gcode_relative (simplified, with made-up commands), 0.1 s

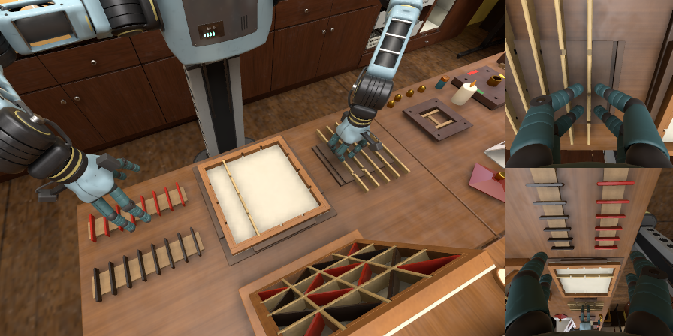R 445 -353 172, 0 30 -95, -100 1 0, 112, tips 19 -66 131, 19 66 131, -19 66 131, -19 -66 131. L 478 213 46, 0 0 -100, -1 -100 0, 14, tips 19 15 131, 19 -15 131, -19 -15 131, -19 15 131. Base. Camera 767 -214 622, -51 22 -83, 42 91 -1

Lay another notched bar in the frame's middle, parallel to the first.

T2 G91 G1 X0.0 Y-0.1 Z-3.2 A0.0 B0.0 C0.0 S14.3
